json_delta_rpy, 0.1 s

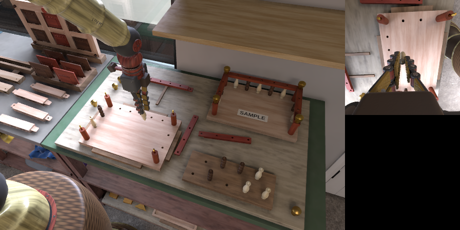R 464 -233 965, 0 -1 -100, -97 26 0, 11. Camera -93 -439 1623, 62 11 -77, 11 -99 -5

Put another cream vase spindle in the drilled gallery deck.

{"arm": {"position": {"x": 13.8, "y": 19.9, "z": -1.0}, "grip": 0.00}}
